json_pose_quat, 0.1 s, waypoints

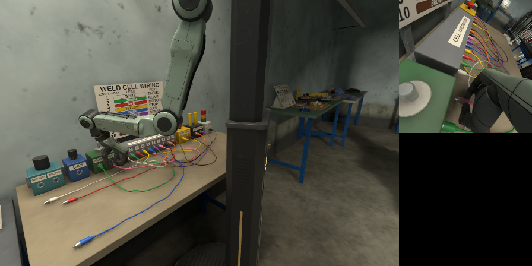R 512 38 30, 19 19 -96, -61 -75 -26, 1, tips 20 42 128, 24 68 130, 8 54 76, -14 51 68. Base. Camera -198 664 458, 36 -88 -30, -93 -37 -3
{"arm": {"position": [0.512, 0.038, 0.030], "rotation": [0.121, -0.934, 0.332, -0.057], "gripper": 0.001, "thumb": [0.020, 0.042, 0.128], "index": [0.024, 0.068, 0.130], "middle": [0.008, 0.054, 0.076], "ring": [-0.014, 0.051, 0.068]}, "base": [0.000, 0.000, 0.000]}

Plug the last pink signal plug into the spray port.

{"arm": {"position": [0.527, 0.031, 0.030], "rotation": [0.143, -0.923, 0.353, -0.059], "gripper": 0.000, "thumb": [0.023, 0.058, 0.120], "index": [0.028, 0.052, 0.121], "ring": [-0.014, 0.051, 0.067]}, "base": [0.000, 0.000, -0.001]}
